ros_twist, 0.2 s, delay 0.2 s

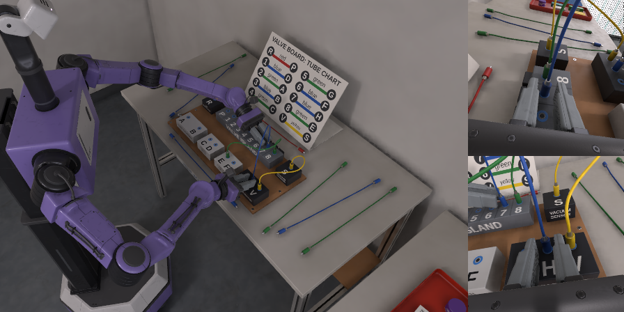R 625 -111 897, 81 44 -39, 48 -88 0, 23. L 721 70 896, 44 -82 -36, -88 -47 0, 23. Base. Camera 457 -971 2045, 9 65 -76, 99 -16 -2

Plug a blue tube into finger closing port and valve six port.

right_twist: {linear: {x: -0.077, y: 0.048, z: 0.124}, angular: {x: -0.18, y: 0.38, z: -0.15}}
right_gripper: {position: 0.023}
left_twist: {linear: {x: -0.024, y: -0.010, z: 0.125}, angular: {x: 0.59, y: 0.28, z: -0.25}}
left_gripper: {position: 0.023}
cmd_vel: {linear: {x: 0.000, y: 0.000}, angular: {z: 0.00}}
